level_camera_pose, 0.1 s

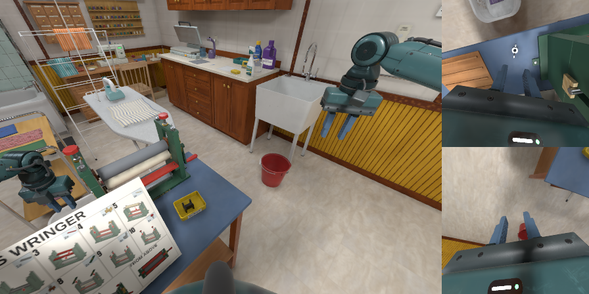R 316 271 405, -1 100 0, -97 -1 26, 34. L -535 528 338, -1 100 -1, 95 1 31, 33. Base. Camera 623, 0 62 79, 100 0 0
R579568351499600500403499526034 L366632335499600499595501531033 B500500500

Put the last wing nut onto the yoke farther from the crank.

L363643337499600499593502537033
